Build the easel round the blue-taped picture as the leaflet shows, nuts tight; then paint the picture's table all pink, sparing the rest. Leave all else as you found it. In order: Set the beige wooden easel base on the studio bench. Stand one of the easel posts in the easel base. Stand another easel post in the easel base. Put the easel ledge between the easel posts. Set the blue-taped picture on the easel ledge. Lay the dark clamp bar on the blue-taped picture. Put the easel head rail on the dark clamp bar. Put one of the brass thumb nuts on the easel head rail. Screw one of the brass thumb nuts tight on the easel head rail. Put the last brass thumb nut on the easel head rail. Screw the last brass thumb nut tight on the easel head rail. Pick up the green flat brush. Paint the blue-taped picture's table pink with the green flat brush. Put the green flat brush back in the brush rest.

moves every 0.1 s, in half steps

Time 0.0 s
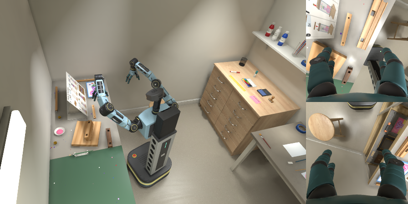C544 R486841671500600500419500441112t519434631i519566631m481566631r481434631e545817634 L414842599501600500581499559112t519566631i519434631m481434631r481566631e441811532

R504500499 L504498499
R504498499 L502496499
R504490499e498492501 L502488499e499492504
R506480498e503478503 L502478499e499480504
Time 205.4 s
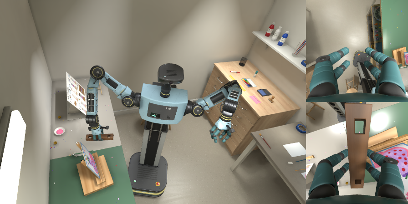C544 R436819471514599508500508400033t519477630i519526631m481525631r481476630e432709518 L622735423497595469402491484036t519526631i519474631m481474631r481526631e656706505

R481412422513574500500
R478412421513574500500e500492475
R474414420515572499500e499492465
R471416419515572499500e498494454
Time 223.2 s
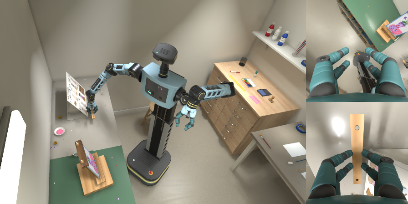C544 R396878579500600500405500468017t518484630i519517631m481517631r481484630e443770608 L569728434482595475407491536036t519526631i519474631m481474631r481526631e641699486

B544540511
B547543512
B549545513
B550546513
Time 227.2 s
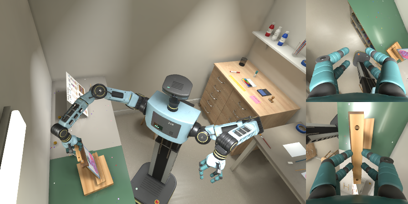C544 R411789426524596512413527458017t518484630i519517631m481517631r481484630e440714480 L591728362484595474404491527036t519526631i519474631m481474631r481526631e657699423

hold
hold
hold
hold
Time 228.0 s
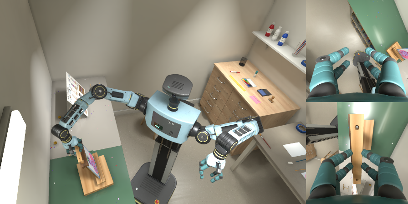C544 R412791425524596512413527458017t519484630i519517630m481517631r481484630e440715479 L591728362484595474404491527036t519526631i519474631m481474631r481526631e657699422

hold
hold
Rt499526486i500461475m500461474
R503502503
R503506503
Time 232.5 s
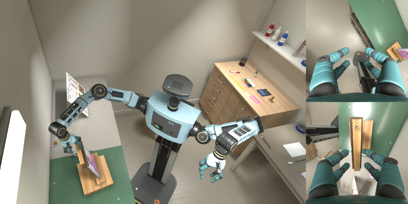C544 R410784424524596512413527458036t518474631i519526631m481526631r481474631e440715479 L591728362484595474404491527036t519526631i519474631m481474631r481526631e657699422

hold
R501500504
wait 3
R521484508t500498500i500502500m500502500r500498501
R540470514
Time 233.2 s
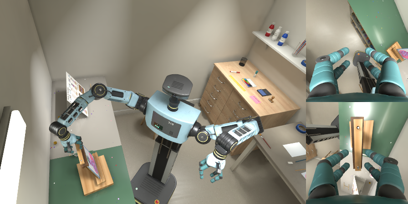C544 R412783424524596512413527458037t518473631i519526631m481527631r481473631e440714480 L591728362484595474404491527036t519526631i519474631m481474631r481526631e657699422

R562450522
R574440528
R583434530
R586432531
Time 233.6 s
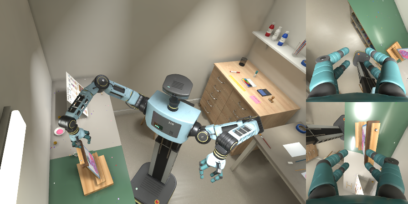C544 R425772429524597511413526458039t518472631i519528631m481528631r481472632e442708491 L591728362484595474404491527036t519526631i519474631m481474631r481526631e657699422

R585432529
R585432529
R585434529
R583434530
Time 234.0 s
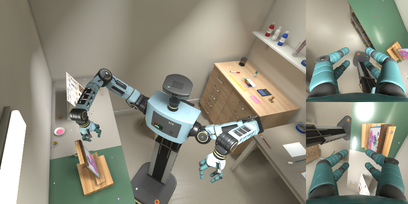C544 R440761433523597511413526458039t518472631i519528631m481528631r481472632e445704501 L591728362484595474404491527036t519526631i519474631m481474631r481526631e657698422

R571446525
R553458521
R532476513
hold
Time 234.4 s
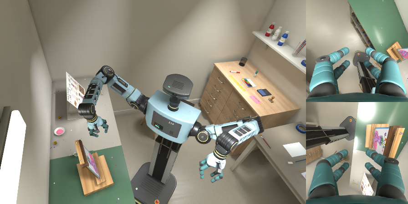C544 R449754436524596511413526458039t518472631i519528631m481528631r481472632e447702506 L591728362484595474404491527036t519526631i519474631m481474631r481526631e657698422

hold
hold
hold
hold
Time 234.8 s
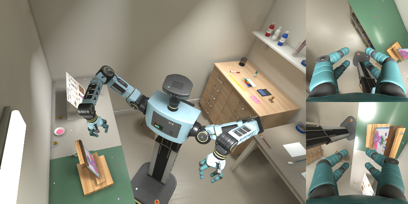C544 R448754436524596512413527458039t518472631i519528631m481528631r481472632e447702506 L591728362484595474404491527036t519526631i519474631m481474631r481526631e657699422

B496497504
B489492510
B481486518
B473481525
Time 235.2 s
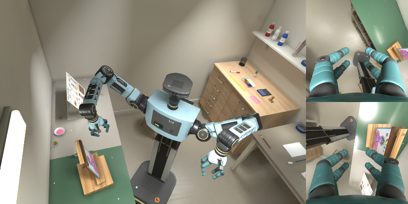C544 R450754438524596513415527455039t518472631i519528631m481528631r481472632e446702508 L595729369485595474403491523036t519526631i519474631m481474631r481526631e658699431

B466475532
B460470537
B455466542
B451463546
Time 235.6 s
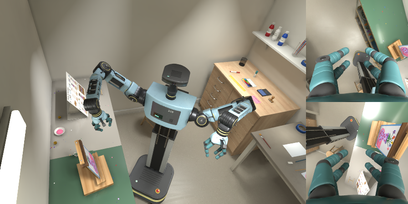C544 R452754449522596515421527445039t518472631i519528631m481528631r481472632e440702516 L605728397488595472401491512036t519526631i519474631m481474631r481526631e660699462

B448460550
B446459552
B446458553
B446458552
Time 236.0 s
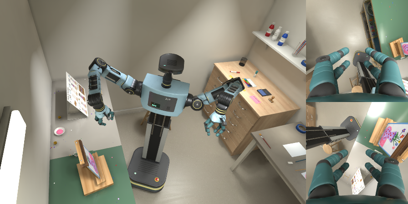C544 R454754461520596519430527433039t518472631i519528631m481528631r481472632e432702525 L612728434493595470400491496036t519526631i519474631m481474631r481526631e657699505

B447459550
B449461548
B453464545
B458468540
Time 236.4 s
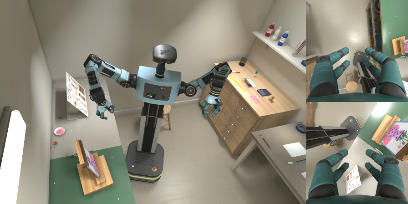C544 R453754473517596521440527424039t518472631i519528631m481528631r481472632e422702533 L613728468497595469402491482036t519526631i519474631m481474631r481526631e648698546

B463473535
B469478529
B477483522
B485488514
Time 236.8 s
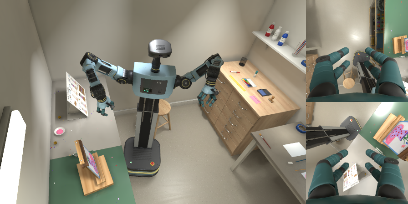C544 R452754479515596522447527420039t518472631i519528631m481528631r481472632e416702537 L612728488500595469404491475036t519526631i519474631m481474631r481526631e640699570

B492494507
hold
hold
hold
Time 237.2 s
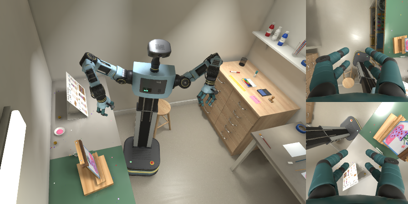C544 R452754479515596523447527419039t518472631i519528631m481528631r481472632e415702538 L612728488500595469404491474036t519526631i519474631m481474631r481526631e638698574

hold
hold
hold
hold
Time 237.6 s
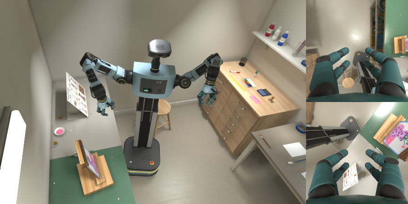C544 R452754479515596522447527419039t518472631i519528631m481528631r481472632e415702538 L612728488500595469404491474036t519526631i519474631m481474631r481526631e638699574

hold
hold
hold
hold
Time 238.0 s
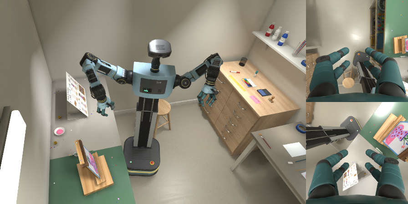C544 R452754479515596523447527420039t518472631i519528631m481528631r481472632e415702537 L612728488500595469404491474036t519526631i519474631m481474631r481526631e638698573

hold
R499502504 L499502504
R499510503e501510497 L499510503e499510498
R501522502e501522497 L501522502e499522498
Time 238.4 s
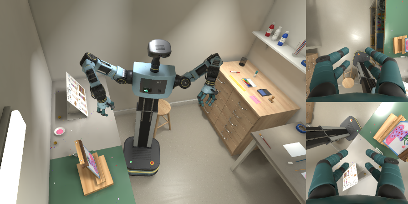C544 R452755479515596522447527419039t518472631i519528631m481528631r481472632e415702538 L612729488500595469404491474036t519526631i519474631m481474631r481526631e638699574

R501534502e500536500 L501534502e499536498
R501544502e500544500 L501544502e500544500
R499554504e498550501 L499554504e503552501
R499560504e497552499 L499560504e503554501
